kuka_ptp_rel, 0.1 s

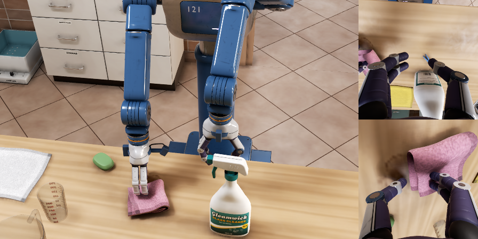R joints 119 -14 77 13 -27 -7, 662 -112 24, 22 4 -97, 96 17 22, 47, tips 0 -33 145, 12 31 146, -12 31 146. L joints 130 -16 75 12 -53 -85, 624 109 126, 0 0 -100, 0 100 0, 40, tips 0 30 145, 12 -28 147, -12 -28 147. Torso joints 778. Camera 1586 227 1113, -73 -17 -66, -19 98 -5

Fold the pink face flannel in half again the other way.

R: GRIP(47.2)
L: GRIP(40.1)
